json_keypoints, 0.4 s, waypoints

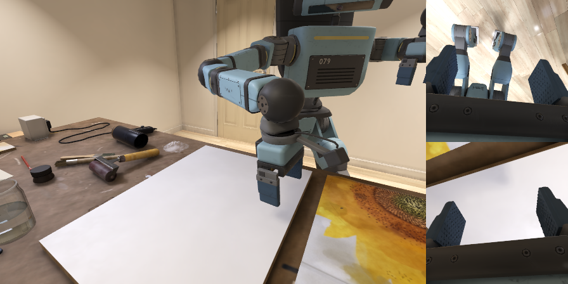R 695 -556 99, 0 13 -99, 60 -79 -10, 94. L 511 -31 269, 0 0 -100, 0 -100 0, 94. Camera 1031 -766 342, -91 18 -37, 20 98 -2
{"right": {"points": [694.7, -571.6, 218.0, 660.7, -511.2, 104.7, 729.0, -601.7, 93.2]}, "left": {"points": [510.4, -31.4, 388.5, 510.6, -88.3, 268.5, 510.4, 25.7, 268.5]}}

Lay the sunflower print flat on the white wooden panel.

{"right": {"points": [736.6, -539.4, 244.5, 696.1, -498.5, 124.8, 776.7, -579.2, 124.3]}, "left": {"points": [510.4, -31.4, 388.8, 510.6, -88.4, 268.8, 510.4, 25.6, 268.7]}}
